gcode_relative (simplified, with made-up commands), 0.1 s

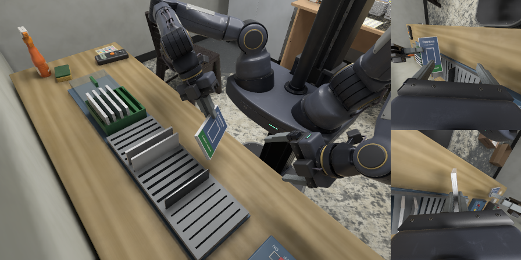R 406 -42 971, -13 52 -84, -45 73 52, 10. L 387 193 979, -1 -70 -71, 0 71 -70, 103. Base. Camera 777 316 1449, -45 -52 -73, -77 64 2

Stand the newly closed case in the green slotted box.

T1 G91 G1 X6.8 Y-20.3 Z2.2 A-1.4 B-1.3 C3.5 S6.6
